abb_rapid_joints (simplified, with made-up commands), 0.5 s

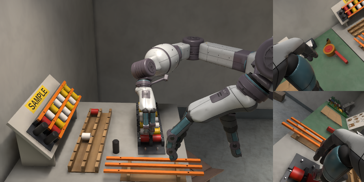R joints 121 52 -88 110 116 -57 -40, 645 -70 92, -1 9 -100, -2 100 9, 23, tips 21 36 153, 33 79 155, 9 80 155. L joints 91 82 -16 130 88 -99 42, 520 398 335, 0 0 -100, -100 0 0, 119, tips 22 14 152, 30 -130 154, 6 -130 154. Torso joints 349. Base. Camera 654 929 726, 4 -91 -42, -100 -4 0
T_ROB_R: MoveAbsJ [121.4,51.6,-88.2,110.5,115.5,-56.5,-39.9], v10, fine, tool0;
T_ROB_R: g_MoveTo 23.1;
T_ROB_R: Set_thumb [21.3,35.6,153.2];
T_ROB_R: Set_index [33.2,78.5,155.0];
T_ROB_R: Set_middle [9.0,79.6,154.6];
T_ROB_L: MoveAbsJ [91.4,82.4,-15.9,129.7,88.3,-99.1,42.0], v10, fine, tool0;
T_ROB_L: g_MoveTo 119.0;
T_ROB_L: Set_thumb [21.5,13.6,151.9];
T_ROB_L: Set_index [29.9,-129.6,153.6];
T_ROB_L: Set_middle [5.8,-130.1,154.5];
Set_torso [349.1];
Set_base [0.0,0.0,0.0];

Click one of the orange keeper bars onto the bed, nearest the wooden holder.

T_ROB_R: MoveAbsJ [124.3,38.2,-92.0,108.1,106.4,-52.0,-24.7], v300, fine, tool0;
T_ROB_R: g_MoveTo 17.3;
T_ROB_R: Set_thumb [21.4,40.1,152.7];
T_ROB_R: Set_index [33.2,75.7,154.5];
T_ROB_R: Set_middle [9.0,76.5,154.1];
T_ROB_L: MoveAbsJ [91.3,82.4,-15.9,129.7,88.3,-99.0,42.1], v10, fine, tool0;
Set_base [0.1,-0.1,0.0];
